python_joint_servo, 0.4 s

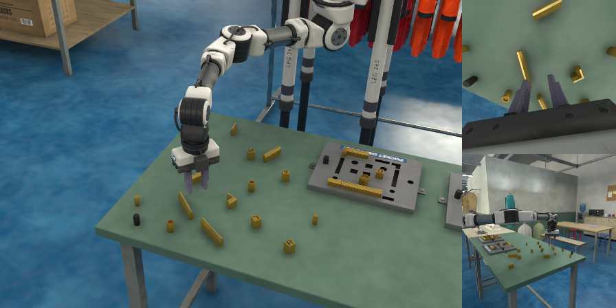R joints 41 96 -99 55 101 -86 -36, 891 -164 77, 0 0 -100, -76 65 0, 32. Torso joints 659. Base. Camera 1845 324 927, -76 -31 -57, -39 92 1
arm.servo_j([0.719, 1.674, -1.736, 0.958, 1.756, -1.497, -0.635])
arm.gripper.move(0.032)
torso.move(0.659)
base.move(0.000, 0.000, 0.000)

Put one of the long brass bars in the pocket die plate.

arm.servo_j([0.657, 1.623, -1.741, 0.776, 1.725, -1.490, -0.704])
